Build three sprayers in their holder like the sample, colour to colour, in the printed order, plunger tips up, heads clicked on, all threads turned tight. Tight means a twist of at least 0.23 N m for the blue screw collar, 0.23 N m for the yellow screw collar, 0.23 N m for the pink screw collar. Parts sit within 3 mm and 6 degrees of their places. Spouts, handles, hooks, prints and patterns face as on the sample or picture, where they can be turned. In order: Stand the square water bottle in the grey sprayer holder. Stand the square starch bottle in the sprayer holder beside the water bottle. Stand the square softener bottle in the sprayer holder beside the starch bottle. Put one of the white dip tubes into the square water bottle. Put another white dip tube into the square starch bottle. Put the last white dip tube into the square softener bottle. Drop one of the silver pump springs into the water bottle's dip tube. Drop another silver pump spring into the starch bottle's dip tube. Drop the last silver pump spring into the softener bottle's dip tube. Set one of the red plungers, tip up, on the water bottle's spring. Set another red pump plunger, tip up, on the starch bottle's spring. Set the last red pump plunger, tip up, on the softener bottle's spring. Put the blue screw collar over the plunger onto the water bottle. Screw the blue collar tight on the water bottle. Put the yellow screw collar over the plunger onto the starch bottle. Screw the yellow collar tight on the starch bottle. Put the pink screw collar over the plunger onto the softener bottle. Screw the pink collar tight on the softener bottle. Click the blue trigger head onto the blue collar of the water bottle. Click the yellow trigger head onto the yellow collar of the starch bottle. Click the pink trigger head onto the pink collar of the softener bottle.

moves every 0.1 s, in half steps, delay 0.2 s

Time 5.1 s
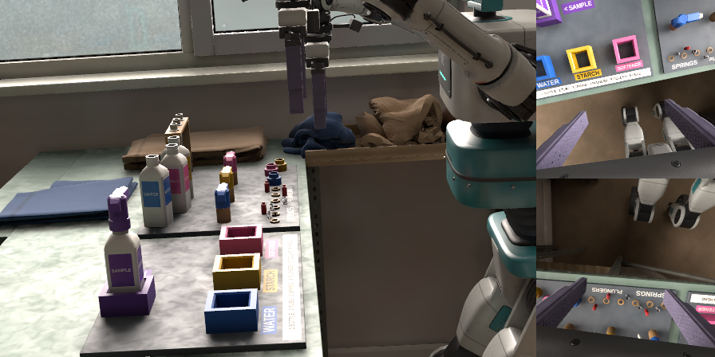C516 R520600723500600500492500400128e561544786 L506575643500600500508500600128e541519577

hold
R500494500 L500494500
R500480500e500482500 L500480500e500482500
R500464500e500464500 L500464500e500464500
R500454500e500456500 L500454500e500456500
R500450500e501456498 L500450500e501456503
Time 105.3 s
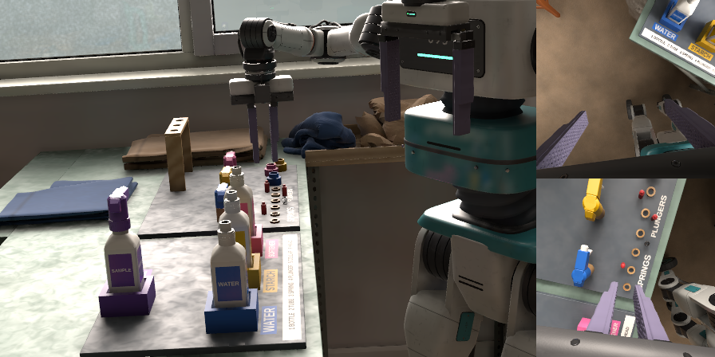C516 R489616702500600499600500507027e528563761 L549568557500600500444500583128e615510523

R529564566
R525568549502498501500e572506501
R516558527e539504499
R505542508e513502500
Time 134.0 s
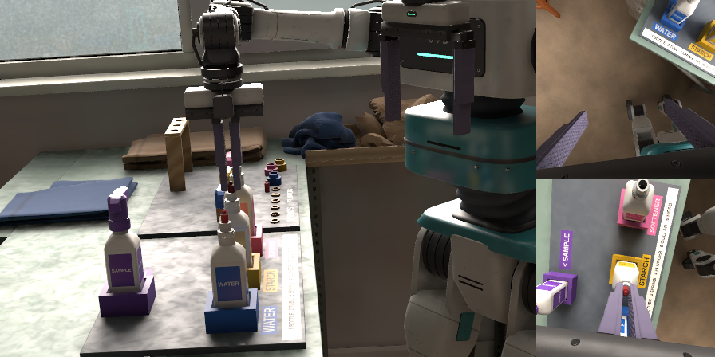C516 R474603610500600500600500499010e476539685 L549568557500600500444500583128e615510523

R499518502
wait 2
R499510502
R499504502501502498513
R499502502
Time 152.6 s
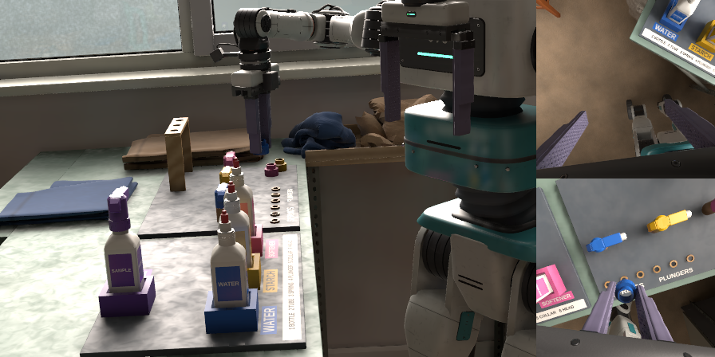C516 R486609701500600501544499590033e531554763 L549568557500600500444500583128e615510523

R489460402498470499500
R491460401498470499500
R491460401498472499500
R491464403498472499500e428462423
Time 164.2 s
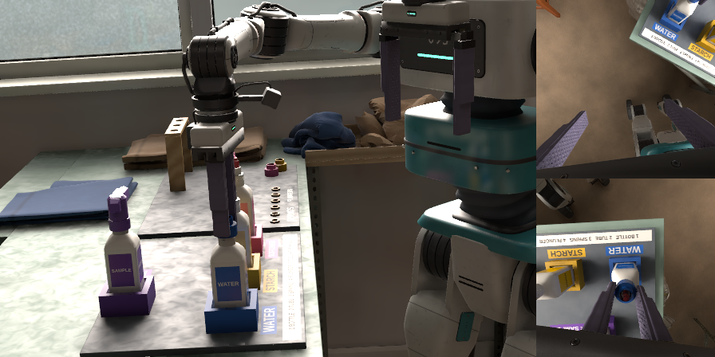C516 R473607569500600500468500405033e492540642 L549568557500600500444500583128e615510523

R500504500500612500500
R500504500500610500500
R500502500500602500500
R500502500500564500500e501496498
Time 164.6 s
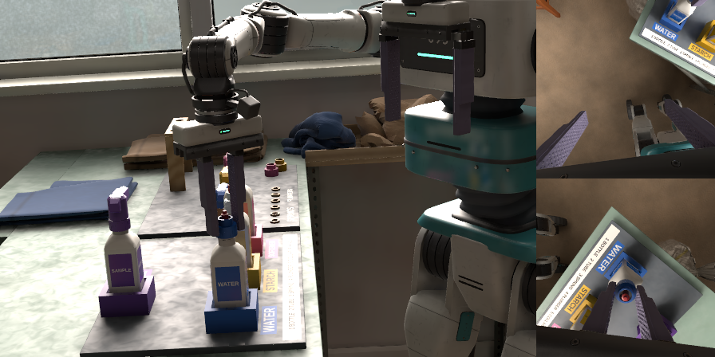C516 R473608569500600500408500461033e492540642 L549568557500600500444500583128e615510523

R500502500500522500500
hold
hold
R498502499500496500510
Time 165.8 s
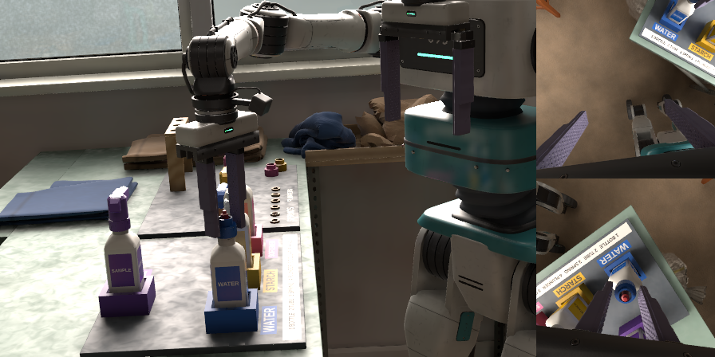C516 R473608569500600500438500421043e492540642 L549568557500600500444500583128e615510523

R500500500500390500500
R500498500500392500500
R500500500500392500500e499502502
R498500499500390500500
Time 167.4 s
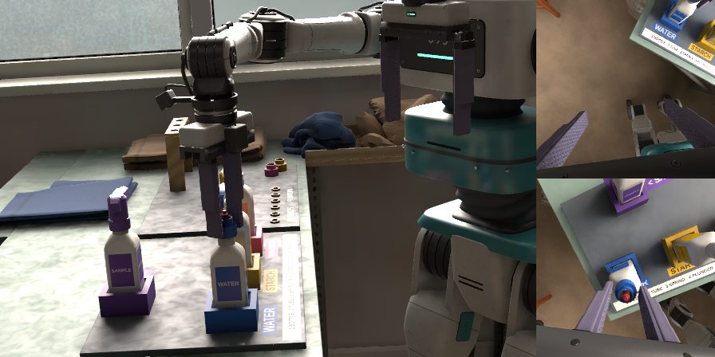C516 R473608569501600500546500589043e491543642 L549568557500600500444500583128e615510523

R500500500500390500500
R500498500500390500500
R501500498498392499500
R500500500498392499500e497496501
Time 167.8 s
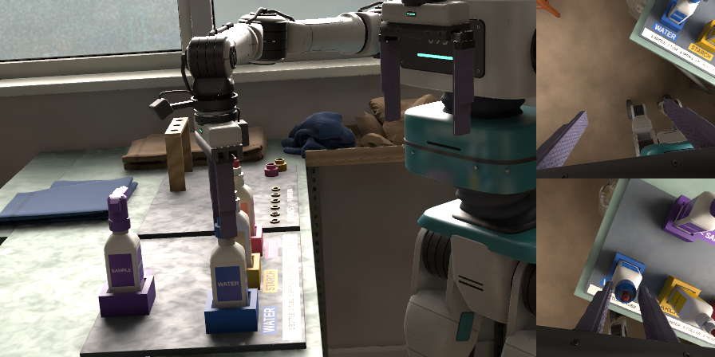C516 R473608569500600500475500597043e492543642 L549568557500600500444500583128e615510523

R499500502500398500486
R498500499499432502500
R500502500500478500500
R500500500500538500500
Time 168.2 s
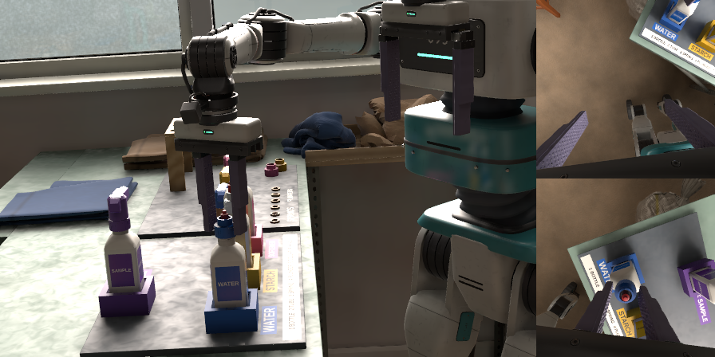C516 R473608569500600500410500543041e491543642 L549568557500600500444500583128e615510523

R500500500500586500500
R498500499500608500500e501498498
R498500499500610500500
R500500500500610500500
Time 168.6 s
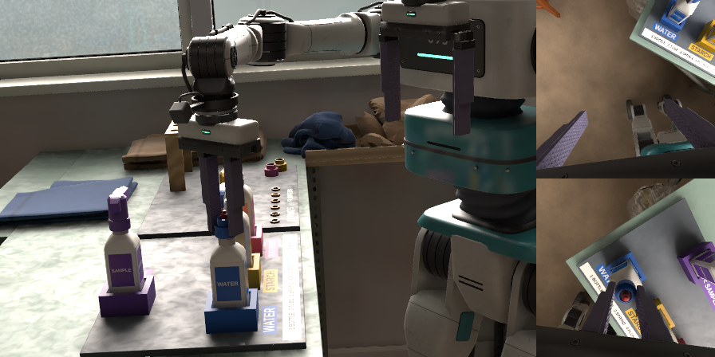C516 R473608569500600500432500573033e491544642 L549568557500600500444500583128e615510523

R500502500500610500500e499494502
R500502500500610500500
R500500500502610501500
R500500500502610501500
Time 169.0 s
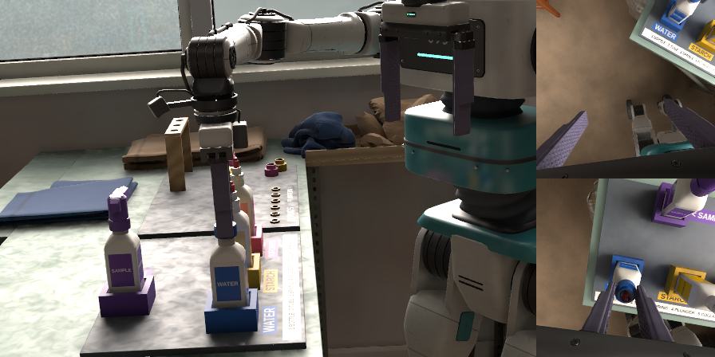C516 R473608569501600500509500600033e491543642 L549568557500600500444500583128e615510523

R500502500500610500500e499496502
R500502500500610500500
R500500500500610500500
R500500500500610500500
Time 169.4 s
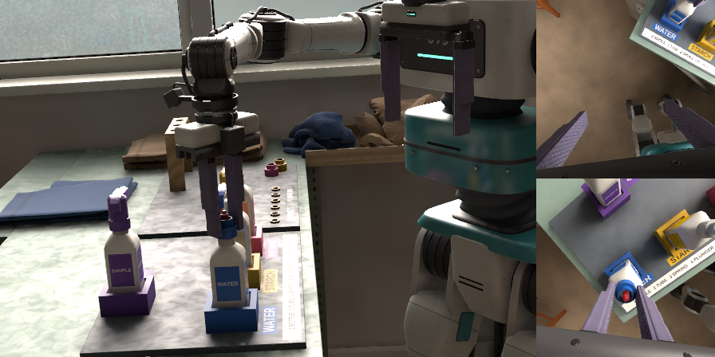C516 R473608569500600500573500568033e491543642 L549568557500600500444500583128e615510523

R500502500500610500500e500496500
R500502500500610500500
R500500500500610500500
R500500500500610500500e501496498
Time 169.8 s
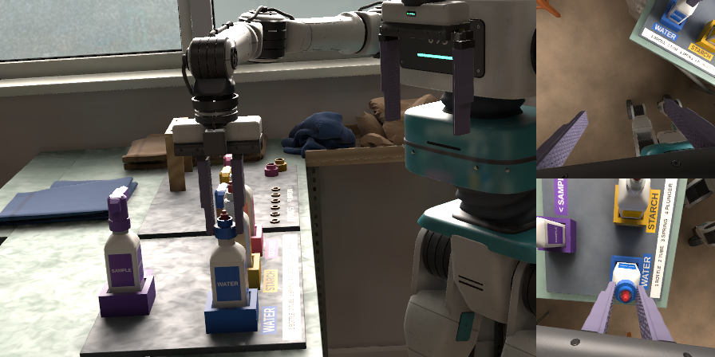C516 R473608569500600500600500492033e491542642 L549568557500600500444500583128e615510523

R500500500500610500500
R500500500500610500500e502492501
R500500500500610500500
R500500500500610500500
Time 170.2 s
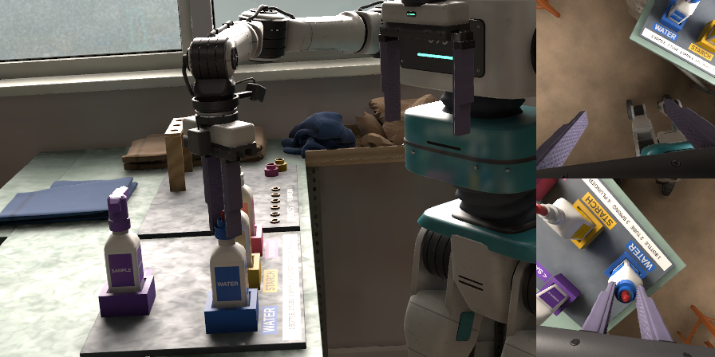C516 R473608569500600500552500415033e491542642 L549568557500600500444500583128e615510523

R500500500500610500500
R500500500500610500500e501494503
R500500500500610500500
R500502500500610500500
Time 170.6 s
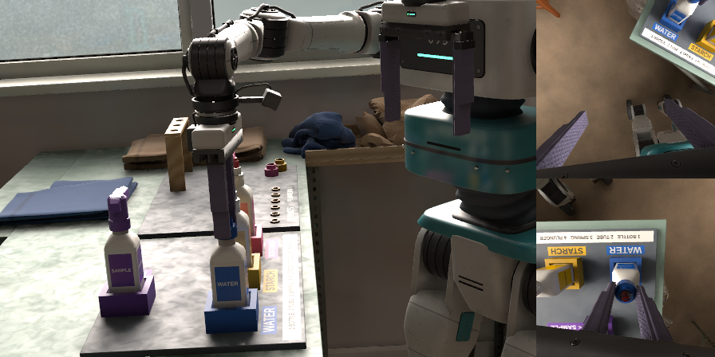C516 R473608569500600500471500404033e492541642 L549568557500600500444500583128e615510523

R500502500500610500500e501496498
R500502500500610500500
R500500500500602500500
R500500500500564500500
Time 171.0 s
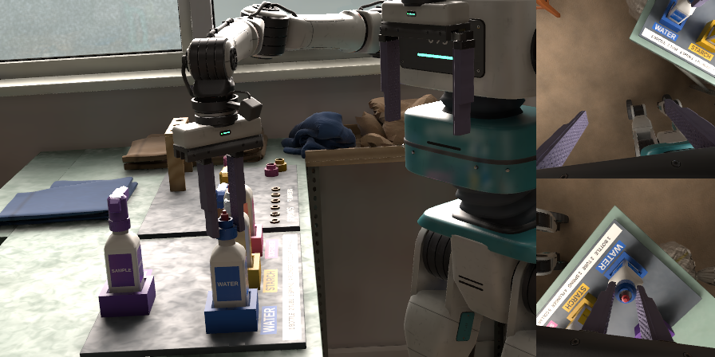C516 R473608569500600500410500457033e492540642 L549568557500600500444500583128e615510523

hold
hold
hold
R500500500500496500510
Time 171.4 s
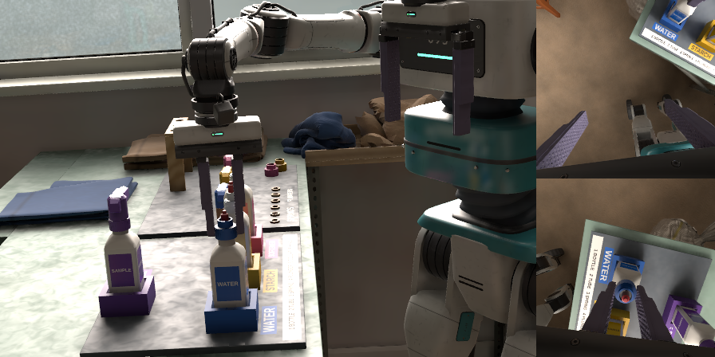C516 R473608569500600500400500494033e492540642 L549568557500600500444500583128e615510523

R500500500500486500509
R500500500500450500500e501498498
R500500500500412500500
R500498500500394500500
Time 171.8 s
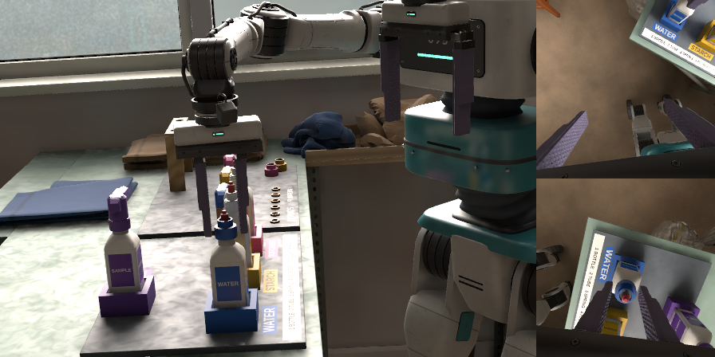C516 R473608569500600500401500484043e492540642 L549568557500600500444500583128e615510523

R500500500500392500500e500502500
R500500500500392500500
R500500500500390500500
R500500500500390500500e499500502
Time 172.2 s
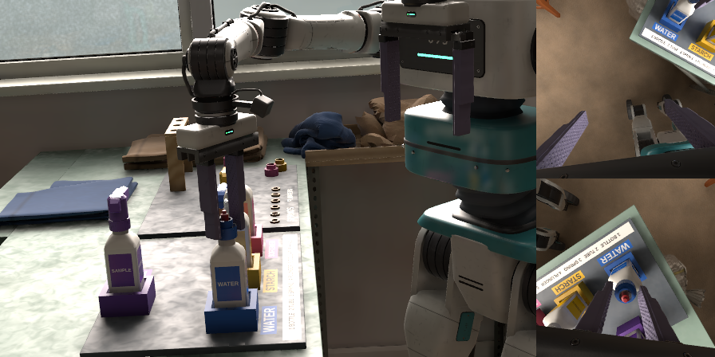C516 R473608569500600500433500425042e492540642 L549568557500600500444500583128e615510523

R498500499500392500500
R500498500500392500500
R502500501500392500500
R500500500500392500500e500500500
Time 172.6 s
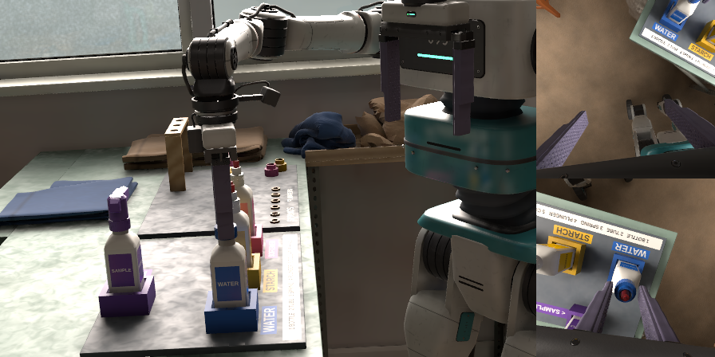C516 R473608569500600500520500402042e492541642 L549568557500600500444500583128e615510523

R498502499500392500500
R500500500500392500500
R500500500500392500500
R500500500500392500500e501500498
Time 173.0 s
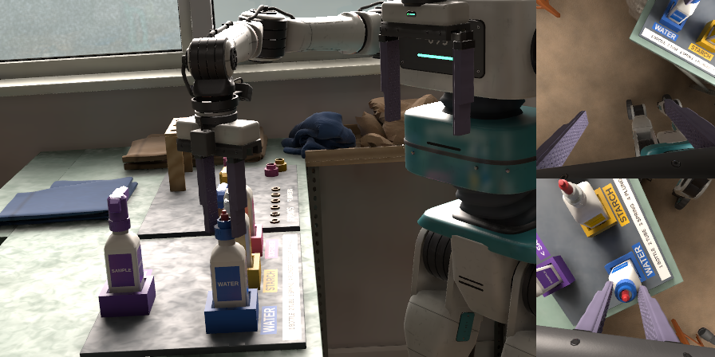C516 R473608569500600500580500440042e491542642 L549568557500600500444500583128e615510523

R500500500500390500500
R500500500499390502500
R500502500500392500500e501500503
R500500500500392500500
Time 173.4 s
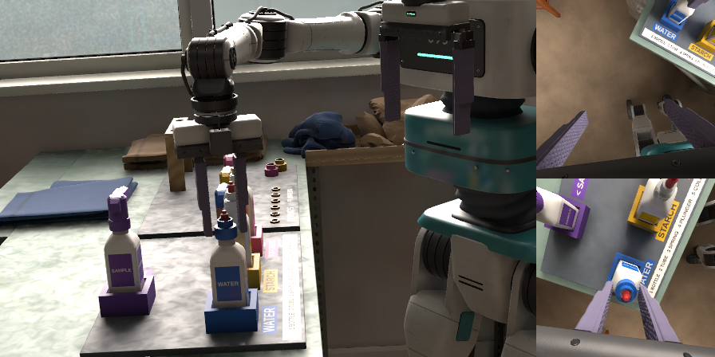C516 R473608569500600500596500528042e491543642 L549568557500600500444500583128e615510523

R500498500500392500500
R500500500500392500500
R500500500500392500500e501498503
R500500500500392500500
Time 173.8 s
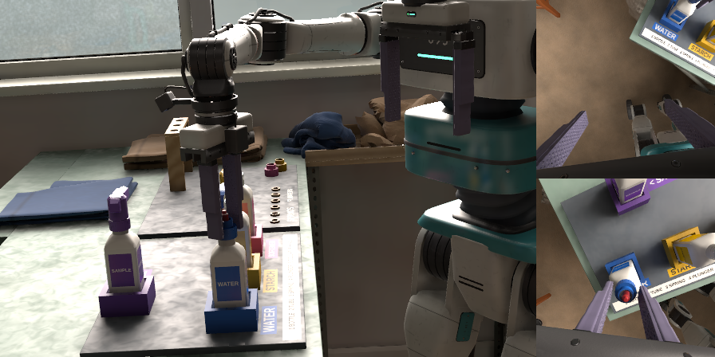C516 R473608569501600500545500589042e491543642 L549568557500600500444500583128e615510523

R498498499500392500500
R500500500500392500500
R500502500500390500500e499498502
R500500500498390499500
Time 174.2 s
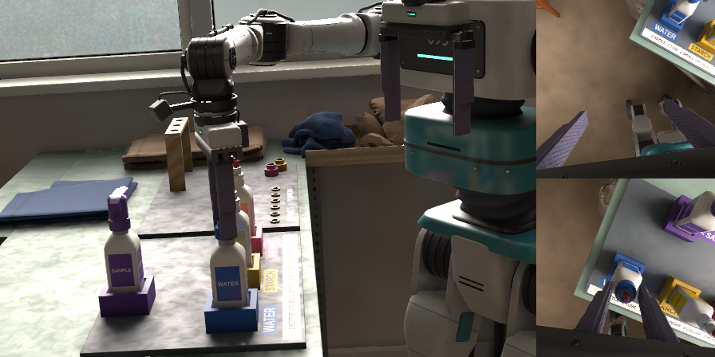C516 R473608569500600500465500594042e492544642 L549568557500600500444500583128e615510523

R500500500498398499487
R500502500500434500500
R500500500500480500500
R500500500500538500500
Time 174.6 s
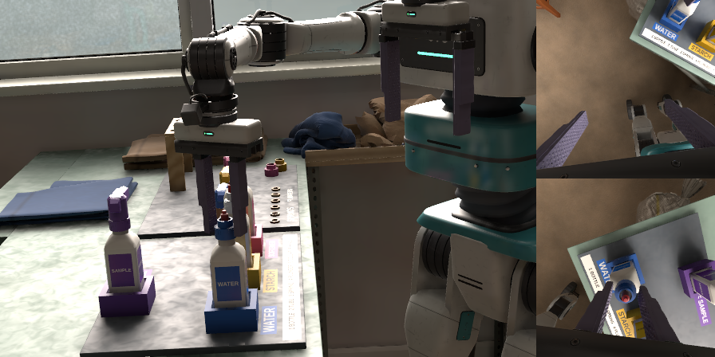C516 R473608569500600500410500543042e491544642 L549568557500600500444500583128e615510523

R500500500500586500500e501494498
R500500500500608500500
R500500500500610500495
R500500500500610500500
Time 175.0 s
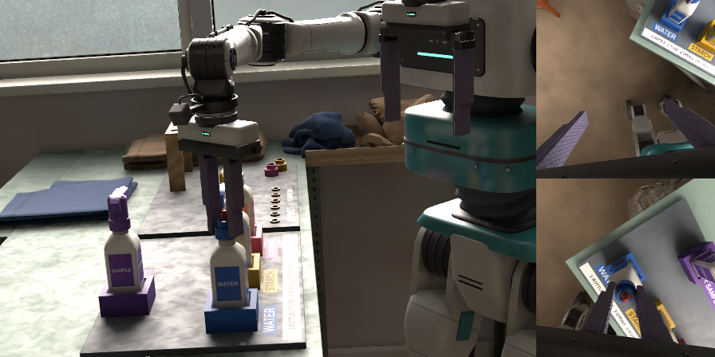C516 R473608569500600500432500573033e491544642 L549568557500600500444500583128e615510523

R500500500500610500500e500494500
R500500500500610500500
R500500500502610501500
R500500500500610500500e500496500
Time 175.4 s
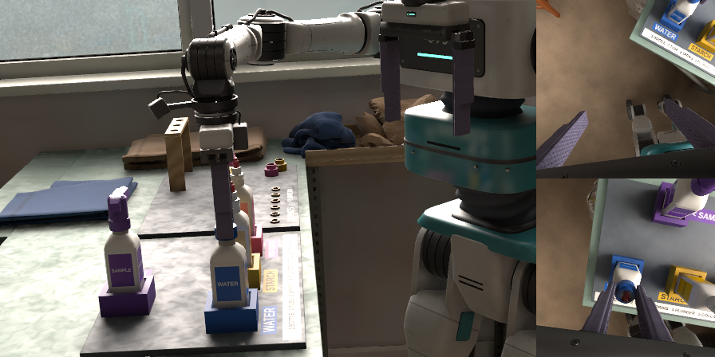C516 R473608569500600500509500600033e491543643 L549568557500600500444500583128e615510523

R500500500500610500500
R500500500500610500500
R500500500500610500500e500494500
R500500500500610500500
